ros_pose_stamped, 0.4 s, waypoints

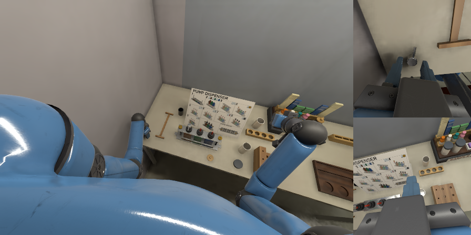R 542 -311 1224, 70 -3 -71, -4 -100 0, 0. L 421 366 838, 0 0 -100, -31 -95 0, 42. Base. Head 18 58. Camera 96 21 1753, 50 16 -85, 31 -95 0
right_pose: {position: {x: 0.5418, y: -0.3107, z: 1.2236}, orientation: {x: 0.924, y: -0.018, z: 0.381, w: 0.008}}
right_gripper: {position: 0.0000}
left_pose: {position: {x: 0.4212, y: 0.3657, z: 0.8384}, orientation: {x: 0.987, y: -0.158, z: -0.002, w: 0.000}}
left_gripper: {position: 0.0423}
base: {forward: 0.0000, left: 0.0000, turn_left: 0.000}
head: {pan: 0.310, tilt: 1.017}

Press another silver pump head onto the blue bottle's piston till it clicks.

right_pose: {position: {x: 0.5419, y: -0.3106, z: 1.2235}, orientation: {x: 0.924, y: -0.018, z: 0.381, w: 0.008}}
left_pose: {position: {x: 0.4215, y: 0.3657, z: 0.8183}, orientation: {x: 0.988, y: -0.157, z: -0.001, w: 0.000}}
left_gripper: {position: 0.0143}
base: {forward: 0.0002, left: 0.0001, turn_left: 0.000}
head: {pan: 0.308, tilt: 1.017}
